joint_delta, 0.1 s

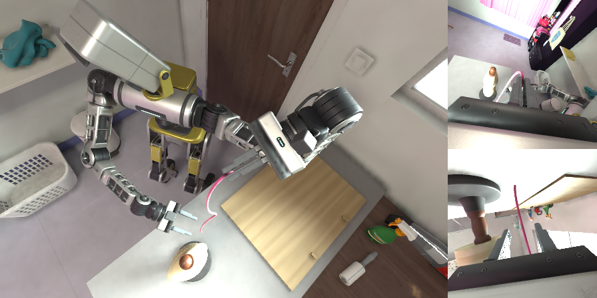R joints 50 0 -74 77 -92 31 -43, 396 257 921, -1 94 -34, -100 -1 0, 50. L joints 123 63 -39 77 -65 111 11, 336 345 1445, 58 -64 -50, -63 -75 22, 5. Torso joints 420. Base. Camera 489 351 1827, -45 -8 -89, -32 94 8

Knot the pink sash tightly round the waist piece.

R425422562379617495263490 L500500500501500499500495
